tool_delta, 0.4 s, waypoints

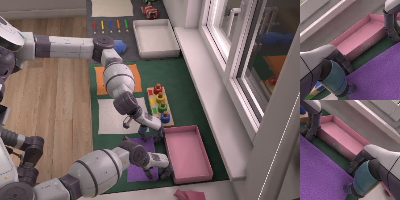R 81 1265 857, 1 100 0, 96 -1 27, 30, tips 22 33 153, 30 83 154, 6 84 154. L 56 1266 1057, 1 100 0, -100 1 -6, 29, tips 22 -33 153, 30 -83 154, 6 -83 154. Base. Camera 1287, 3 69 72, 100 -4 0

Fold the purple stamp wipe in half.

R507502499500500500499t500500500i500500500m500500500 L500500501500500500501t500501500i500500500m500501500 B500500500
